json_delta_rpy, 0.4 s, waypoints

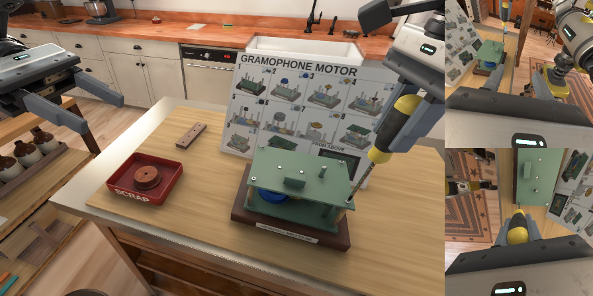R 404 -122 292, 0 2 -100, 96 29 0, 29. L 303 266 315, -1 -94 -35, -100 1 0, 59. Base. Head 18 41. Camera 120 26 461, 72 24 -66, 31 -95 0

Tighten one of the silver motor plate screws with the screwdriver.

{"right": {"position": {"x": -0.1, "y": -0.3, "z": -0.4}, "rotation": {"roll": 0.0, "pitch": 0.0, "yaw": 55.6}, "grip": 0.17}, "left": {"position": {"x": -0.1, "y": -0.1, "z": -0.2}, "rotation": {"roll": 0.2, "pitch": -0.6, "yaw": 0.1}}}
